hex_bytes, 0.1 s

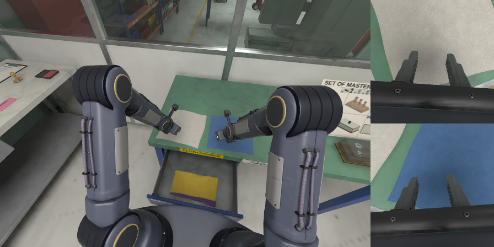R 198 664 482, -3 84 55, 96 -13 25, 44. L -56 665 528, 24 83 50, 78 14 -61, 44. Base. Head 10 50. Camera 1586, 0 77 64, 100 0 0

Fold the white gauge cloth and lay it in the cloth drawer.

8387C881C8357BC7869A580E7CF8157CD7C489A99F800800800800800
